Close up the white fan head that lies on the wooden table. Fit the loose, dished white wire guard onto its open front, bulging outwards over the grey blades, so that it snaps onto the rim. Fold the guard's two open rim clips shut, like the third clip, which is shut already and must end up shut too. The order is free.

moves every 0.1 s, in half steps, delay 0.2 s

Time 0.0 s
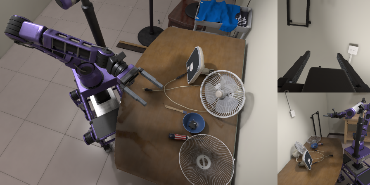C561 R504642321575507434566503575080e374617387

hold
R498502498
R495506492504502500500
R486512481508506499500
R477520468512512499500
R466530457518518496500
R455538446524522496500
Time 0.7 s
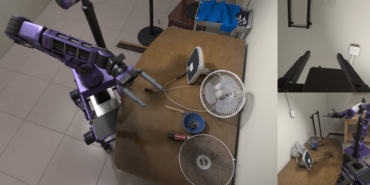C561 R502643319573509432568500573080e374617388

R440546438527526493500
R427554433531532491500
R415562428535536489500
R400566427539542486500
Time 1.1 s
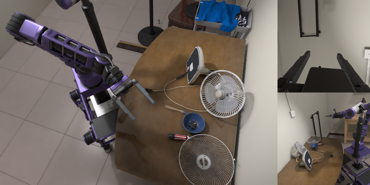C561 R491652306561520423580484559080e375616391

R385570429540548482500
R373574436540552478500
R360576443542558474500
R349576455541564470500
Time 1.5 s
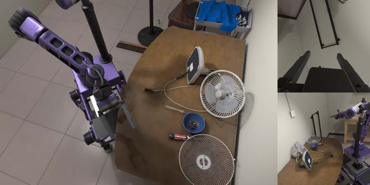C561 R468667291538538415589461522080e378614395

R342576467539568464500e522492520
R335574480536572460500e528490521
R335570496532576459500e530490517
R334564508528582455500e529492513
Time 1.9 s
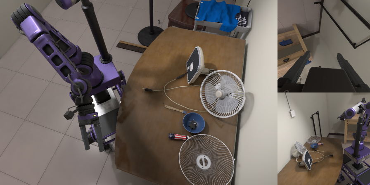C561 R435684281509558419574441466080e382612400

R335558522524584453500e529492511
R340552532517588450500e529492509
R347544541511590451500e531494505
R354536548505592451500e532496503
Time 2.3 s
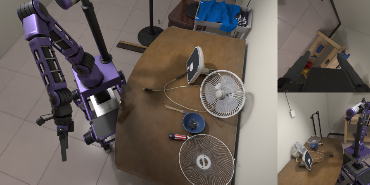C561 R398697284486574434516436425080e388611402

R359530554499594450500e532496501
R367522555493592452500e532496497
R371514559488592457500e531496493
R383506558484588459500e529496491
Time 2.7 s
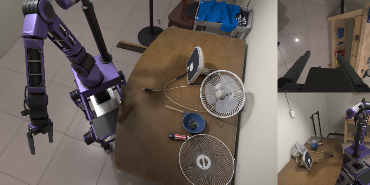C561 R367705294476583449442446440080e394610403

R418500544483574466500e529498489
R477498514487546471500e529498487
R537500484492516477500e526500483
R573498465494496478500e525500484
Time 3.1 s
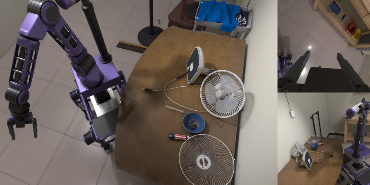C561 R346706304472585455407465492080e400609401

R581496462494490480500e521500486
R577496462494490480500e517502486
R577494464494490482500e515502488
R571494467492490483500
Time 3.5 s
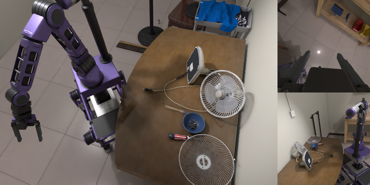C561 R360705297487586451402480492080e405609397

R567494467492490485500
R556492472493492487500
R552492475493492487500
R542492480495494488500
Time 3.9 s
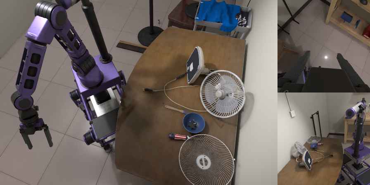C561 R375704290500585447401491486080e407610395

R536494482495494490500
R529494487495496492500e510502495
R519496490495498494500
R513496493
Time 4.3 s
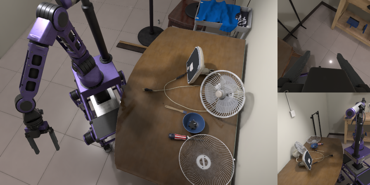C561 R384703286509582443402499482080e409610394

R504498498
R502500500500498500500
hold
hold
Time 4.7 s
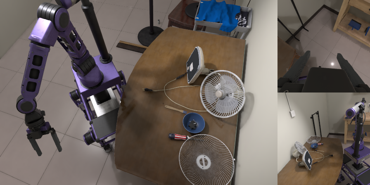C561 R387702285511581442402500481080e409610394

hold
Re510500495
Re523502490
Re535506487
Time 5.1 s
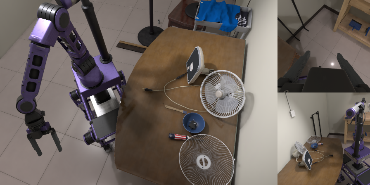C561 R386702285512581442402500480080e410610393

Re540508482
R500500500e548510479
Re552514475
R523506506e545510492
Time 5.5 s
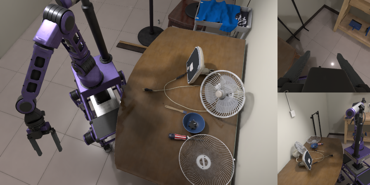C561 R387702285512581442402500480080e419612390

R553514511502498500495e543508510
R580520518502494500500e548508521
R594526521502494502493e553510529
R603526522504494502500
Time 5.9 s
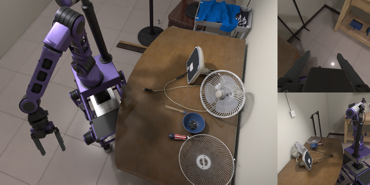C561 R394704286512581443402500479075e429614390

R603526522504494502496
R603526522502494500500
R603526524502494500497
R603528524504492502500e551522531
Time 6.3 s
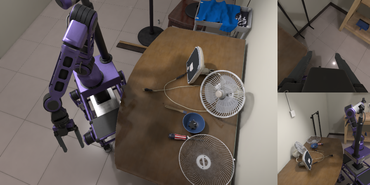C561 R416710291514583445403499474068e441616398

R605526522504492502497e553524531
R603526522502494500500e547524532
R603526522502494500497e543524532
R605526524504492500500e541526530
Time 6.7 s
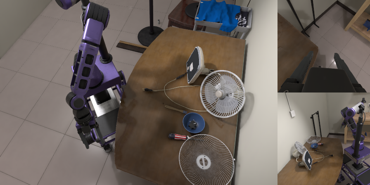C561 R439715297516584448405499470062e452621405

R605524522504492500497e541530530
R603524522502494500500e541532528
R603526522502494502497e541534528
R605526522502492502500e541536526
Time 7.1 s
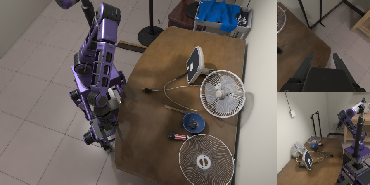C561 R462721302518585450406499465056e461628412

R603526522502492500497e539538524
R603524524502494500500e536538523
R603524524504494500497e536542521
R605526522504492500500e536544519
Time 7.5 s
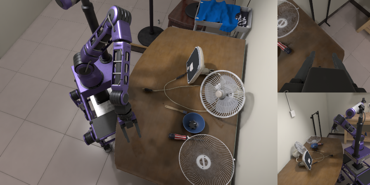C561 R484727307519586453408499461050e470637418

R605526522502492500497e536544515
R603524522502494500500e533544513
R603524522502494500497e531546509
R603526522502494500500e529548505
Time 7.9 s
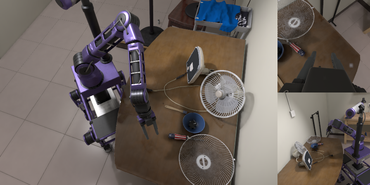C561 R507733312521587456410499456044e478647421

R603526522502494500497e528548501
R603526522502492500500e528550497
R603524522502492500500e527550493
R594522521502494500500e523546490
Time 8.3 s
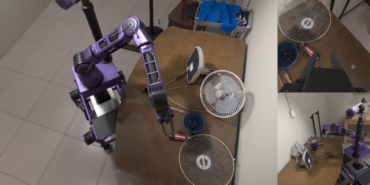C561 R529739317522588458412499452038e485659422

R580520518502494500500e519538486
R551512511502496500500e511526491
R521504506502498500497
hold
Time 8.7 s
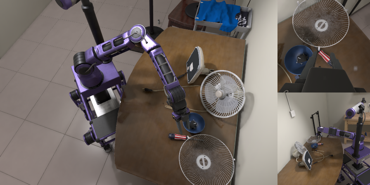C561 R548743322523589461414499448038e489667420

R500500500500500498500
hold
hold
R502518498496500498497
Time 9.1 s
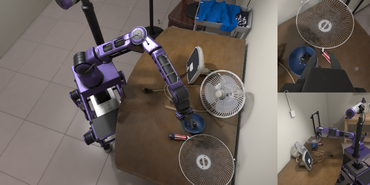C561 R549744322524589461414500448035e489667420

R504540496491500495492
R504556496489500493500
R503558494487500493500
R506550495489500495500e509530509
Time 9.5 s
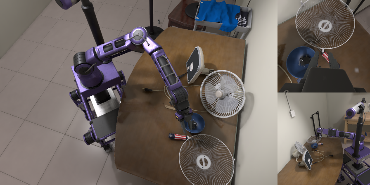C561 R550749322526587458414500448027e490670421

R506540495494500497500e508528503
R505532493
R505528491
R505526491
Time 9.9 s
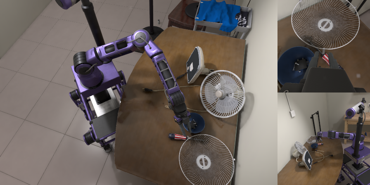C561 R551760320529583452414500448027e492676422

R503524490
R503514494
hold
R500500500
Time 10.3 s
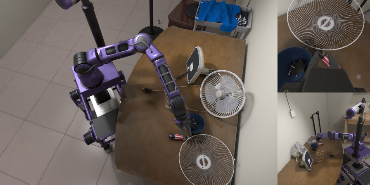C561 R552765318529583452414500448027e493679419

R500500500498500500473
R500500500
hold
hold
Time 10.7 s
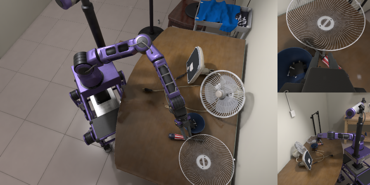C561 R552765319529583452414500448010e493679419

hold
hold
R500482500
R500462500
R500446500e493474507
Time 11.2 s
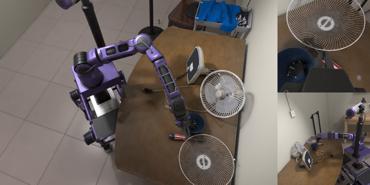C561 R552764318529583452414499448007e493678419

R502436498498498498500e491472509
R502418496498496498500e489464507
R501402494498496498500e484456506
R503396494498496496500e482454504
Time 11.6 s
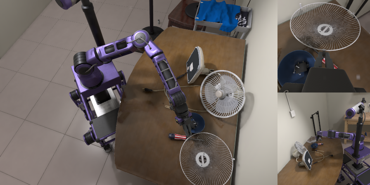C561 R552750318530583452415500447008e490671421

R505394493496496496500
R503394494496496498500
R503394494498496498500
R503394494498496498500e483464494
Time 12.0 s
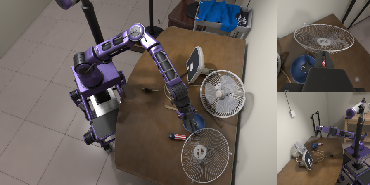C561 R553727317532581452417500444008e486661421

R503394494498496498500e485468493
R504394496498492498500e483464490
R504394498496490498500e479460486
R507402509498482500500e474458484
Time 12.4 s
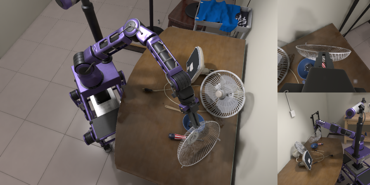C561 R554704316535580452419500441007e483653419

R512414523498472502500e472456485
R513438531500466502500e471458487
R511460535500464504500
R512476537500464504500
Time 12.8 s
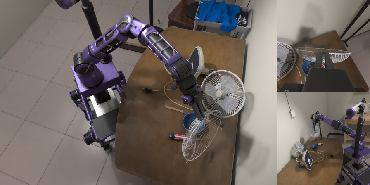C561 R556686320543581459432499427007e477644416

R512486539500464504500
R510494541503464506500
R510498541503464506500
R510502541501464506500
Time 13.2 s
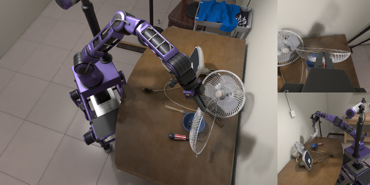C561 R558682328549583472454497411007e472638414

R510502541501464506500e495492492
R508502541503464506500e497496490
R508500541503464506500
R508500541503464506500
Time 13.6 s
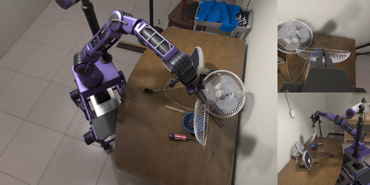C561 R560683337551585487480497402007e470636412

R508500541501466506500
R506502542501466506500
R506500542503464506500
R506502540503464506500
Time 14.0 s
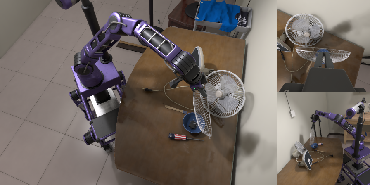C561 R562683347548588501507497400007e469635408

R508502539501464506500
R506502540500466504500
R505500532502470504500
R502498520502482502500e509510493
